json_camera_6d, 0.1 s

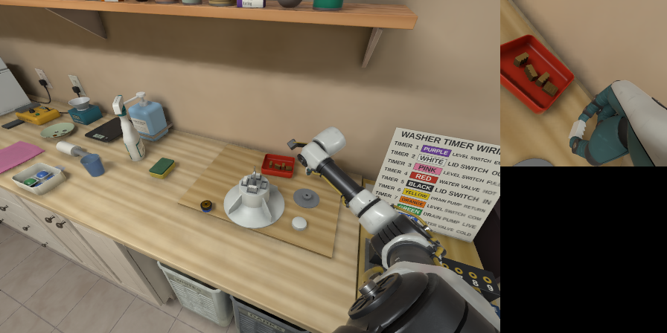R 221 8 854, 0 76 65, 7 -65 76, 11, tips 15 28 124, 16 64 125, 7 45 63, -10 42 57, -22 41 51. Base. Head -35 40. Camera 1537, 0 -76 -65
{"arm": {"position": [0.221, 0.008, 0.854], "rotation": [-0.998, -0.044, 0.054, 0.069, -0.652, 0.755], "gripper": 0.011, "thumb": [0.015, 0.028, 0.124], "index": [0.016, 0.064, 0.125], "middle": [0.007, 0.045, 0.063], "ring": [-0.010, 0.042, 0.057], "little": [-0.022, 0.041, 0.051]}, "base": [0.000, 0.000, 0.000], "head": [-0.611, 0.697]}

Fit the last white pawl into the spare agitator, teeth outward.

{"arm": {"position": [0.171, 0.012, 0.812], "rotation": [-0.993, -0.078, 0.093, 0.122, -0.642, 0.757], "gripper": 0.000, "thumb": [0.016, 0.039, 0.121], "index": [0.016, 0.053, 0.122], "middle": [0.007, 0.045, 0.063], "ring": [-0.011, 0.043, 0.056], "little": [-0.022, 0.042, 0.050]}, "base": [0.000, 0.000, 0.000], "head": [-0.611, 0.697]}
